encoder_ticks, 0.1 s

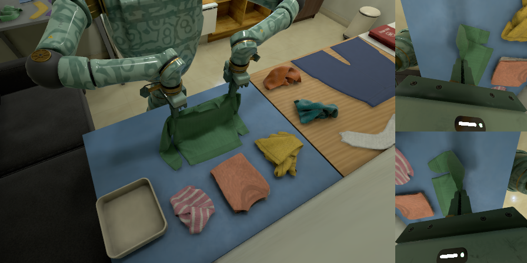R joints 89 29 -95 111 113 -102 18, 402 -89 189, 1 -1 -100, -99 -11 -1, 4. L joints 88 42 -94 117 113 -101 11, 400 161 186, -1 -1 -100, 100 -10 -1, 4. Torso joints 384. Base. Camera 843 -227 746, -49 26 -83, 45 89 2
3059,2380,962,3315,3333,892,2256,4,3044,2530,973,3375,3328,899,2169,4,384,0,0,2048

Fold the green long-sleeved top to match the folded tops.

3037,2386,945,3350,3294,907,2289,1,3019,2541,960,3412,3287,915,2196,1,384,0,0,2048
